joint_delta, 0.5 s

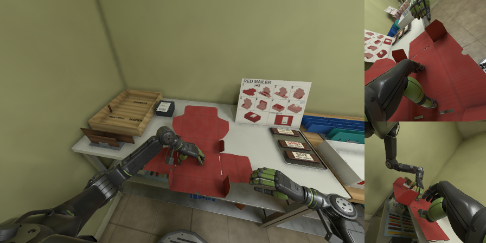R joints -11 38 12 100 126 -77 -85, 349 -233 73, 21 74 -64, 18 61 77, 30, tips 15 24 124, 21 69 126, 4 69 125, -13 70 122, -27 72 109. L joints 32 22 -38 101 59 -79 -34, 433 35 15, 2 -2 -100, -20 98 -2, 96, tips 15 9 123, 21 -104 125, 4 -107 125, -13 -107 122, -28 -104 102. Torso joints 452. Base. Camera 102 15 580, 74 14 -66, 18 -98 0

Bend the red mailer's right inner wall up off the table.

R611503462290500402418501t500499500i500500500m500500500r500500500l500500500 L500497493491495497499500t500499500i500498500m499500501r500500500 B500500500
